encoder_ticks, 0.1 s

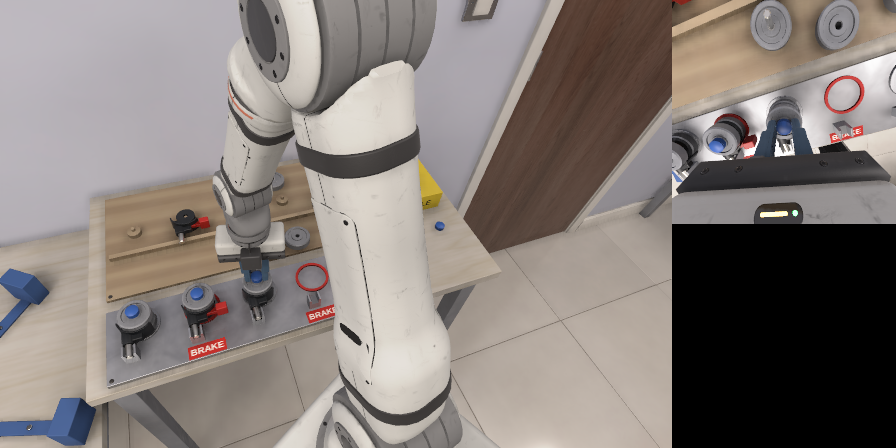R joints 13 18 136 0 26 27, 406 -82 954, 0 0 -100, -65 -76 0, 21. Torso joints 553. Base. Camera 50 155 1594, 39 -52 -76, -74 -66 6
2200,2250,3594,2050,2349,2359,21,553,0,0,2048

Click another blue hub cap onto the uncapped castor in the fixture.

2200,2259,3595,2050,2339,2359,10,553,0,0,2048
